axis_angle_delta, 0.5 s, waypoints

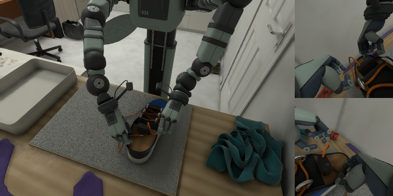R 655 93 85, -16 43 -89, 91 42 5, 7, tips 14 25 90, 15 53 92, 5 37 62, -8 34 56. L 631 182 116, 54 -18 -82, -84 0 -55, 7, tips 15 -25 91, 15 -54 92, 5 -36 62, -8 -34 55. Base. Camera 939 224 582, -68 -19 -71, -30 95 3

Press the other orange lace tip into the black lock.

right position: 0.0 -0.2 -0.4; rotation: -0.44 0.82 -0.38 0.6; gripper: 0.9; thumb: 0.0 0.0 0.0; index: -0.2 0.4 0.2; middle: 0.0 0.0 0.0; ring: 0.0 0.0 0.0
left position: 0.1 0.0 0.0; gripper: 0.7; thumb: 0.0 0.0 0.0; index: 0.1 0.0 0.0; middle: 0.0 0.0 0.0; ring: 0.0 0.0 0.0
base: 0.0 0.0 0.0
